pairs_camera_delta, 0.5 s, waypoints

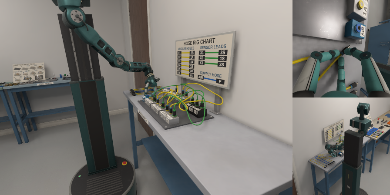R 11 -11 1149, -23 93 -28, -97 -25 -1, 15, tips 0 -14 150, 16 9 153, -13 8 151. Base. Camera 1230, -6 -95 -30

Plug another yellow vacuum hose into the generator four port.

position x=-3 y=+10 z=+2 rotation rx=+0.3 ry=-0.1 rz=+0.6 grip=-15 thumb thumb_x=+0 thumb_y=+7 thumb_z=+0 index index_x=-13 index_y=-8 index_z=-4 middle middle_x=+11 middle_y=-6 middle_z=-2 | base forward=+0 left=+0 turn_left=+0.0
